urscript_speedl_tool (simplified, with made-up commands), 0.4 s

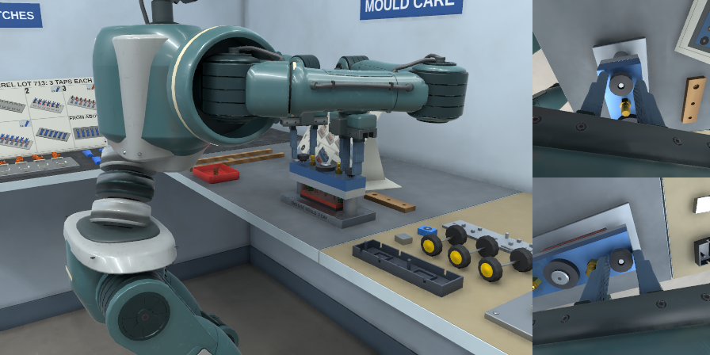R 182 273 1063, 0 100 -1, 46 0 -89, 32. L 88 274 1214, 0 100 0, 99 0 16, 35. Base. Camera 1178, 0 27 96, 100 2 0

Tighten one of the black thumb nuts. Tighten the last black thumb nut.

right: speedl(in_tool([0.000, 0.000, 0.001, 0.00, 0.00, 0.04]), a=5)
right: rq_move(255)
left: speedl(in_tool([0.000, -0.001, 0.000, 0.01, 0.02, 0.03]), a=5)
left: rq_move(254)
set_base([0.000, 0.000, 0.000])
